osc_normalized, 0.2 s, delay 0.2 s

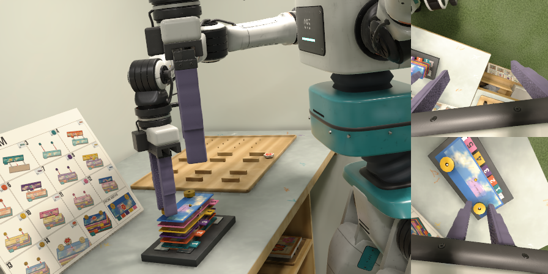R 486 118 97, 0 0 -100, -32 95 0, 33. L 426 397 290, 0 0 -100, 0 100 0, 128. Base. Camera 447 1102 462, -5 -97 -23, -99 8 -11

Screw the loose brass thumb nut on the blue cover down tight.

[0.000, 0.000, -0.007, -0.008, 0.002, -0.668, 0.71, 0.000, 0.000, 0.000, 0.000, 0.000, 0.000, -1.00, 0.000, 0.000, 0.000]
